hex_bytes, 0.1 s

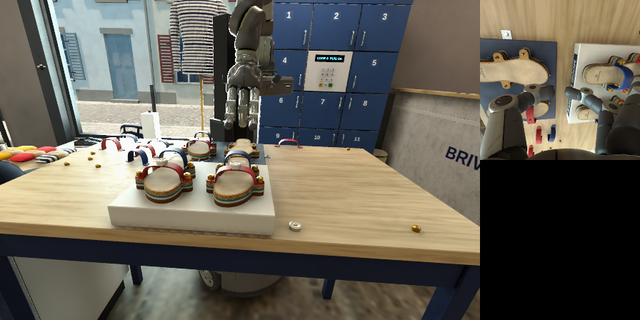R 13 141 656, -1 99 -13, -7 -13 -99, 16, tips 0 -21 158, 30 125 157, 0 18 161, -30 125 157. Base. Camera 284, 1 36 93, 100 -3 0

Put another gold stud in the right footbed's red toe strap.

8F38B3833800800800E5F800800800800800800800800800800800800800800800
